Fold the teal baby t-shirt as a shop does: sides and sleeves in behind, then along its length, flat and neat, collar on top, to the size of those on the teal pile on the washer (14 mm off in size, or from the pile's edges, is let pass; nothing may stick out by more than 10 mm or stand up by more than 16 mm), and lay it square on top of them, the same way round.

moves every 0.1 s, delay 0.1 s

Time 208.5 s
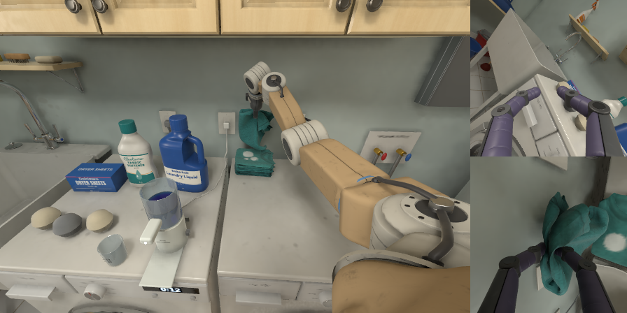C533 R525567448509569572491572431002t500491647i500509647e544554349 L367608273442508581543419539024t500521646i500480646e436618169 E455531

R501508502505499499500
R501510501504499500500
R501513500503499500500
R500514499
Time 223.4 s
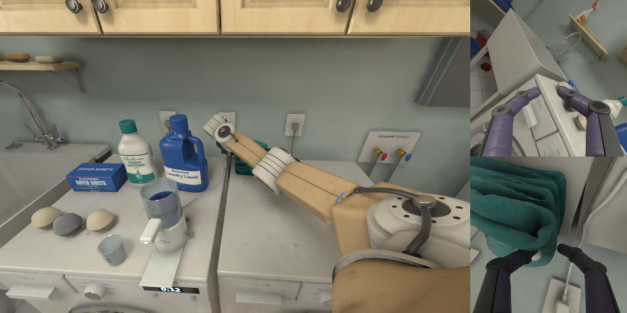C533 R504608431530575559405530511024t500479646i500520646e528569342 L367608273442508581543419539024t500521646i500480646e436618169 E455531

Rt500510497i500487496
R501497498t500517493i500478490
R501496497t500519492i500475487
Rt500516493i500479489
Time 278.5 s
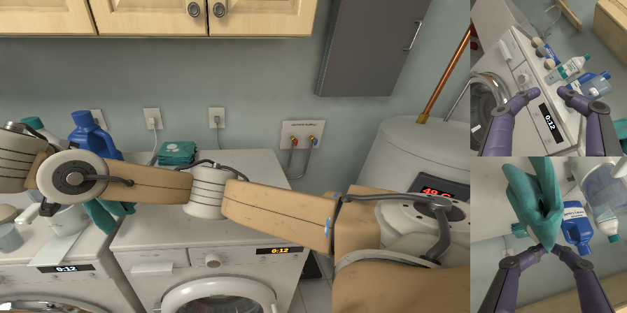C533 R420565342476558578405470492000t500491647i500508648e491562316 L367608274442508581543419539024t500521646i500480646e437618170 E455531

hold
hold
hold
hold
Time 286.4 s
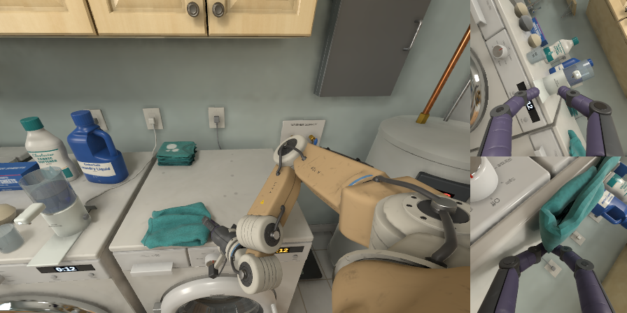C533 R483618345449535579436424492000t500492647i500508648e541564347 L381608286463505593534408519028t500523646i500478647e438619176 E455531

L520501519505509493500t500501500i500499500e515502529
L520501520505509493500e510500527
L521501522505510493500t500501500i500499500e506498526
L520502522505510493500e502497524
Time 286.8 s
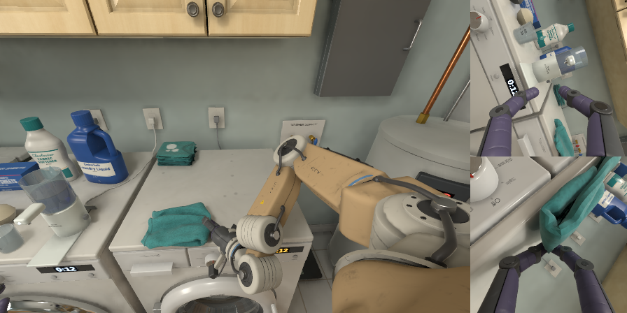C533 R483618345449535579436424492000t500492647i500508648e541564347 L389609295476502597526404508030t500524646i500477647e444619187 E455531

L520503523505509493500i500499500e499497522
L521504525505509493500e497497520
L520504523504509494500e494496517
L514502515502506496500
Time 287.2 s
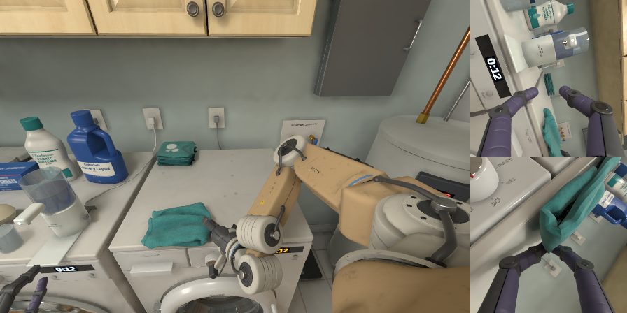C533 R483618344449535579436424492000t500492647i500508648e541564347 L397611304487497599518402499031t500524646i500476647e444618194 E455531

hold
hold
L500499498500500500500
Ri500465478
Rt500517490i500474484
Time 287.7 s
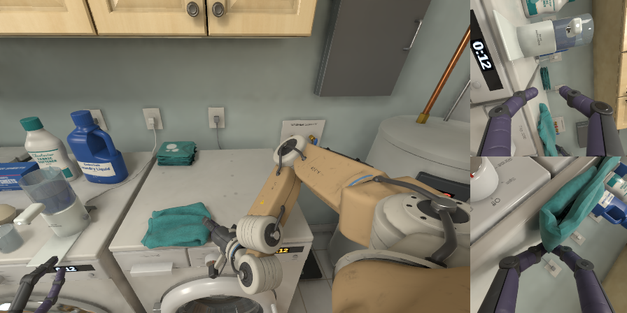C533 R483618344449535579436424492000t500492647i500508648e541564347 L401612308492495600515401497031t500524646i500476647e443618196 E455531

Rt500504496i500492493
Rt500494499i500504498
Rt500493500i500506499
Rt500493501i500507500
Rt500497500i500504500
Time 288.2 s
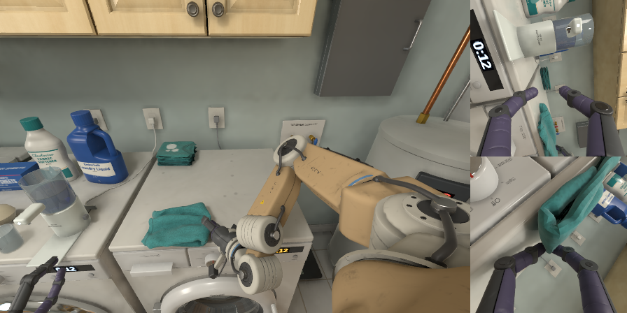C533 R483618344449535579436424492008t500487646i500511646e541564347 L401612308492496600515401497031t500524646i500476647e443618196 E455531

Rt500500501i500501500
Rt500497500i500504500
hold
hold
hold
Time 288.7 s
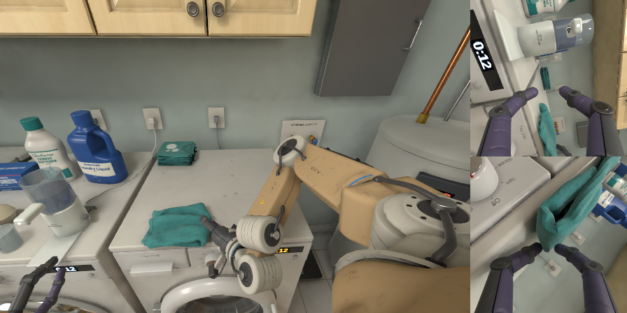C533 R483618344449535579436424492019t500482646i500517646e541564347 L401612308492496600515401497031t500524646i500476647e443618196 E455531

Rt500496500i500504500
R502496500i500504500
R503492501
R499488506502499499500
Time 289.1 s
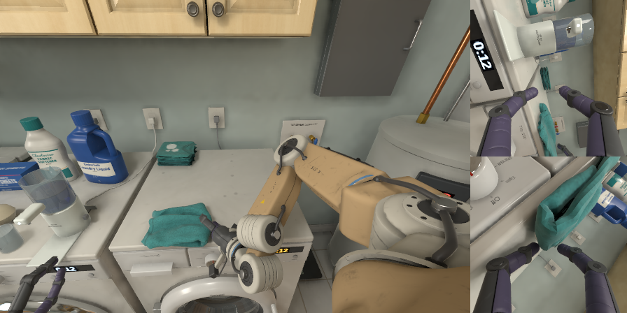C533 R484617345449535579436424492028t500477646i500522646e542563347 L401612308492496600515401497031t500524646i500476647e443618196 E455531

R494485511503497498500
R492483513503496497500
R494482514503495496500
R495482513504495495500
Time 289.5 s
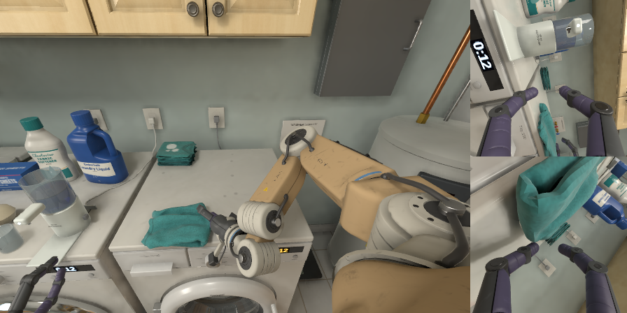C533 R481611350446534577433427485028t500477646i500522646e546556349 L401612308492496600515401497031t500524646i500476647e443618196 E455531

R494482512504495495500
R492483510503495494500
R491484508503494494500
R489485506502494495500
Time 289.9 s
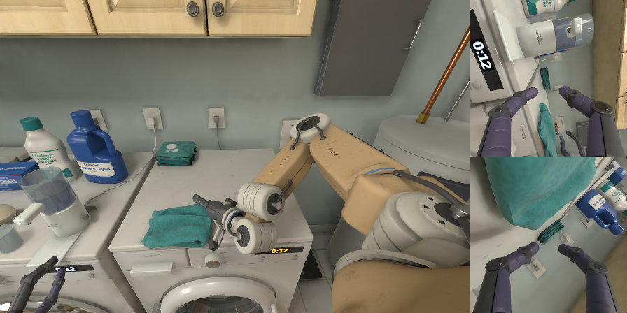C533 R478605355443535575429434477028t500477646i500522646e550549349 L401612308492496600515401497031t500524646i500476647e443618196 E455531

R487485504502493495500t500499500i500501500
R485485502503492494500
R483486501503492493500
R483487501504491491500e507494500
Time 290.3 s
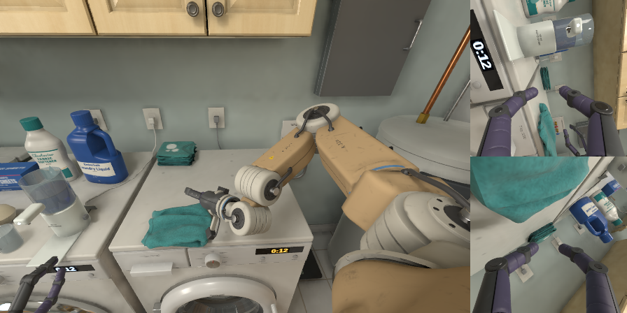C533 R473600357439537570427440468030t500476646i500523646e551545349 L401612308492496600515401497031t500524646i500476647e443618196 E455531

R484486502506490490500e511502500
R485485504508490489500e506505500
R488487505508490487500e498500500
R490489505508490486500e494490500
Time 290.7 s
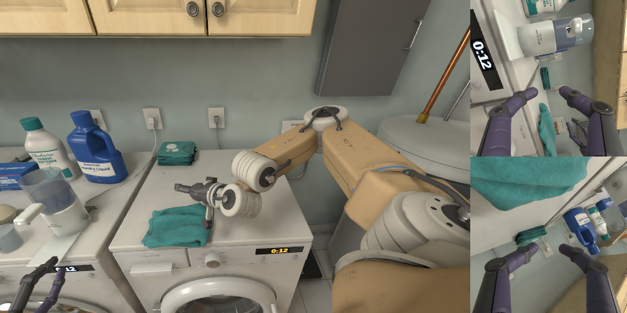C533 R466596359436540565424455453030t500476646i500523646e555545349 L401612308492496600515401497031t500524646i500476647e443618196 E455531

R492491505508490485500e495487500
R494493506507491485500e496487499
R496493505507491484500
R498496504506490484500
